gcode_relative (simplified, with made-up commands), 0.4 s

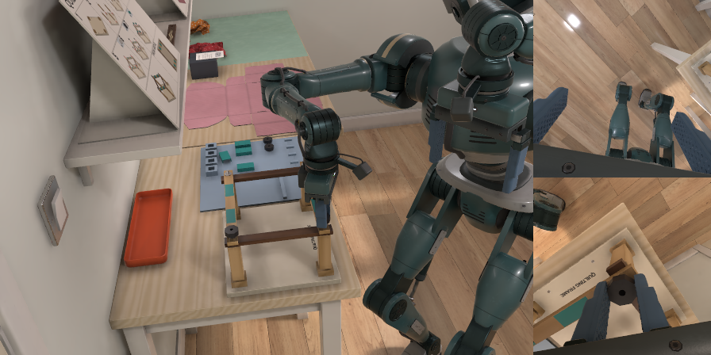R 471 -76 166, 0 0 -100, 83 55 0, 27. L 450 214 398, 0 0 -100, 0 -100 0, 110. Base. Camera 1086 547 840, -51 -66 -55, -76 65 -8

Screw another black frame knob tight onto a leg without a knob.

T1 G91 G1 X0.8 Y0.1 Z0.0 A-0.3 B0.2 C-45.9 S0.0
